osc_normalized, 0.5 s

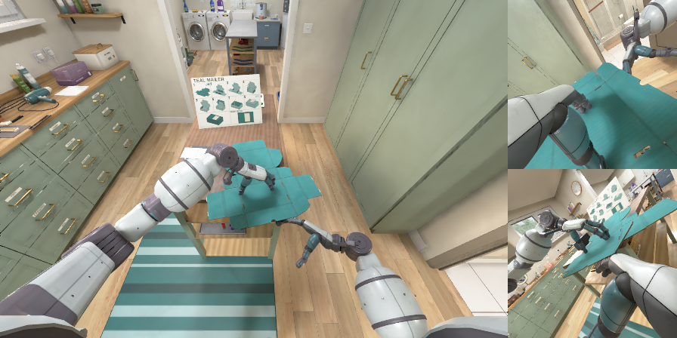R 390 -131 823, -32 90 -30, 94 33 -1, 119, tips 21 -29 143, 29 144 144, 6 146 145. L 612 -11 870, 2 -3 -100, -19 98 -3, 119, tips 22 14 152, 30 -130 153, 6 -131 155. Base. Head 0 47. Camera 109 0 1546, 68 0 -73, 0 -100 0

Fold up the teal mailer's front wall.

[0.025, -0.004, 0.191, -0.030, 0.000, 0.014, -1.00, 0.000, 0.000, 0.000, 0.000, 0.000, 0.000, 0.000, 0.000, 0.000, 0.000, 0.000, 0.000, 0.000, 0.000, 0.000, -0.80, 0.000, -0.031, 0.005, 0.000, 0.022, 0.006, -0.005, -0.003, -0.012, 0.000, 0.000, 0.000, 0.000, 0.000]
